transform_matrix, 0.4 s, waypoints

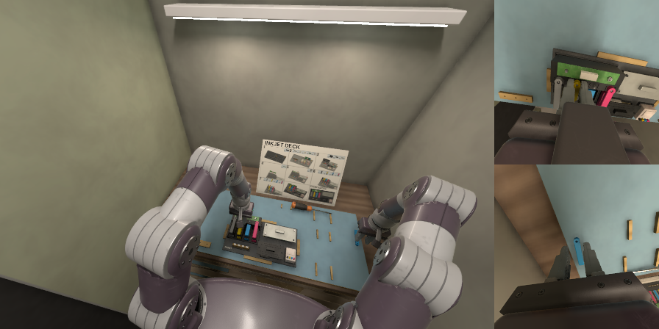R 433 -408 66, 0 0 -100, 14 99 0, 28. L 414 110 88, 1 0 -100, -4 -100 0, 13. Base. Camera 18 13 837, 70 13 -70, 18 -98 0
right matrix: -0.990 0.144 0.000 0.433 0.144 0.990 0.003 -0.408 0.001 0.003 -1.000 0.066; gripper: 0.028
left matrix: 0.999 -0.040 0.005 0.414 -0.040 -0.999 0.000 0.110 0.005 0.000 -1.000 0.088; gripper: 0.013
base: 0.000 0.000 0.000

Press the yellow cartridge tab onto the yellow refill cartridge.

right matrix: -0.990 0.144 -0.003 0.439 0.144 0.990 0.003 -0.408 0.004 0.003 -1.000 0.035
left matrix: 0.999 -0.049 -0.001 0.415 -0.049 -0.999 0.000 0.110 -0.001 0.000 -1.000 0.086; gripper: 0.024
